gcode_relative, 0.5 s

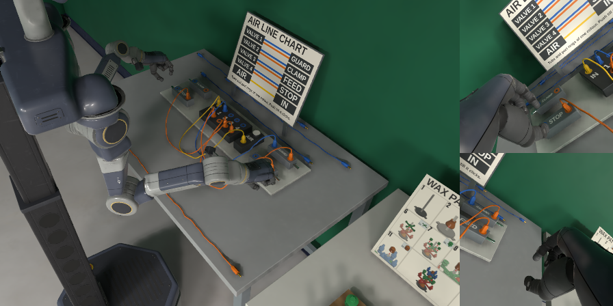R 480 -338 1026, 31 0 -95, 95 0 31, 16, tips 15 26 124, 16 69 125, 6 44 74, -10 40 66, -22 39 59. L 479 343 1026, 31 0 -95, -95 -1 -31, 16, tips 15 -25 124, 15 -68 125, 6 -44 74, -10 -40 66, -21 -39 59. Base. Camera -66 -998 1980, 39 60 -70, 85 -53 1

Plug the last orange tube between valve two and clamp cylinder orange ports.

T1 G91 G1 X0.0 Y-0.1 Z-46.2 A0.0 B0.0 C0.0 S15.4
T2 G91 G1 X0.1 Y0.1 Z-46.0 A0.0 B0.0 C0.0 S16.1
